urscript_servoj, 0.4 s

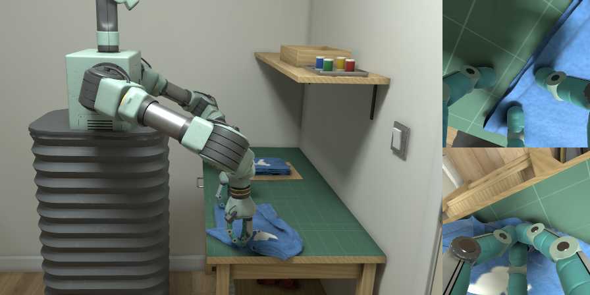R joints 74 34 -112 108 -139 76 119, 428 -152 34, 7 1 -100, -55 84 -3, 0, tips 0 -5 147, 6 2 148, -8 6 146. L joints 60 37 -94 104 -146 90 17, 421 165 16, 0 0 -100, 88 -48 0, 42, tips 0 29 147, 25 -15 146, -25 -15 146. Torso joints 448. Base. Camera 277 -1345 672, 6 96 -28, 100 -6 3
servoj([1.2986, 0.5889, -1.9591, 1.8772, -2.4334, 1.3289, 2.0735]) # right
rq_move(255) # right
set_thumb([0.000, -0.005, 0.147]) # right
set_index([0.006, 0.002, 0.148]) # right
set_middle([-0.008, 0.006, 0.146]) # right
servoj([1.0532, 0.6376, -1.6417, 1.8127, -2.5439, 1.5656, 0.2918]) # left
rq_move(180) # left
set_thumb([0.000, 0.029, 0.147]) # left
set_index([0.025, -0.015, 0.146]) # left
set_middle([-0.025, -0.015, 0.146]) # left
set_torso([0.448])
set_base([0.000, 0.000, 0.0000])

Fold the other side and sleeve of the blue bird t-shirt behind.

servoj([1.2986, 0.5882, -1.9587, 1.8751, -2.4316, 1.3286, 2.0722]) # right
rq_move(189) # right
set_thumb([0.000, 0.021, 0.128]) # right
set_index([-0.028, -0.016, 0.117]) # right
set_middle([0.022, -0.013, 0.121]) # right
servoj([1.0473, 0.6352, -1.6435, 1.8066, -2.5473, 1.5614, 0.2925]) # left
rq_move(196) # left
set_thumb([0.000, 0.024, 0.147]) # left
set_index([0.021, -0.013, 0.146]) # left
set_middle([-0.022, -0.012, 0.146]) # left
set_base([0.000, 0.000, 0.0003])
